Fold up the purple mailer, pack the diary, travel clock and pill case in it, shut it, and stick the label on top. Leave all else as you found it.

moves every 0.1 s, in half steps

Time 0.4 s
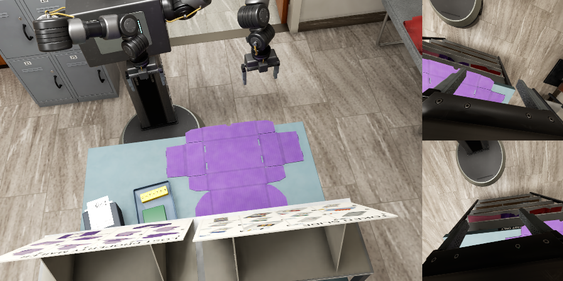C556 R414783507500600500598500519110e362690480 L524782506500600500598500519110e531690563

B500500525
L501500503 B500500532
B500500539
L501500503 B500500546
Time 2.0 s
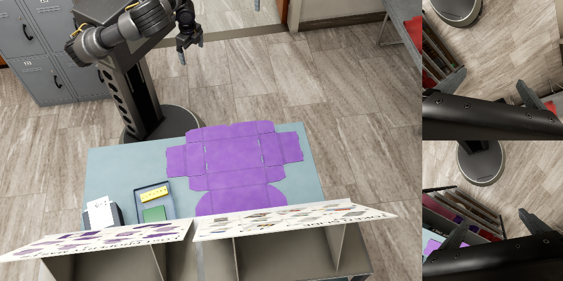C556 R457784549500600500556500583110e437690493 L536782626500600500556500583110e503690669

B500500579
B500500575
B500500572
B500500568
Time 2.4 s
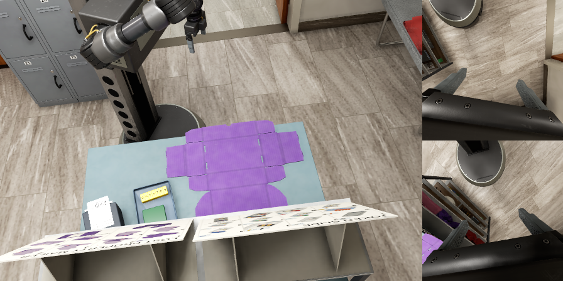C556 R462783567500600500536500593110e456690507 L521782659500600500536500593110e479691694

B500500563
L501500498 B500500559
L501500498 B500500552
B500500545
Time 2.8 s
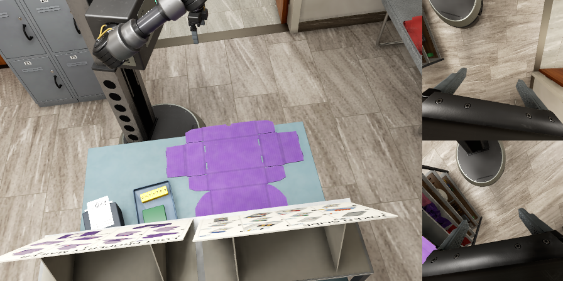C556 R463783581500600500520500598110e467690521 L506782682500600500520500598110e457691709

B500500539
B500500531
L501498498 B500500523
L502498496 B500500515
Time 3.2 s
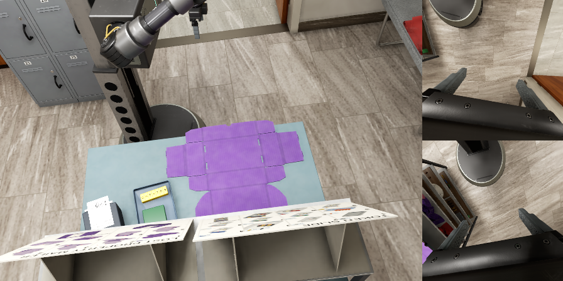C556 R463783587500600500511500599110e473690530 L496782692500600500511500599110e444690716

R502500496 B500500508
L502500496 B503500502
B512500500
R501500498 B525500499
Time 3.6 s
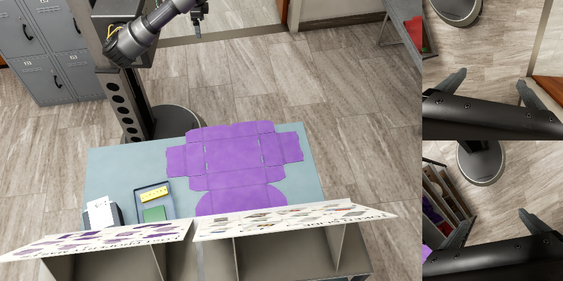C556 R465783587501600500510500599110e476690531 L498781692501600500510500600110e444690716

B537500499
B547500499
B555500500
B561500500
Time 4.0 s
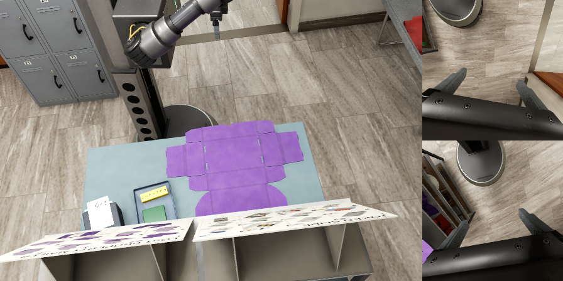C556 R488783585500600500510500599110e495690529 L521782690500600500510500599110e464690714

B564500500
B563500500
B561500500
B557500500
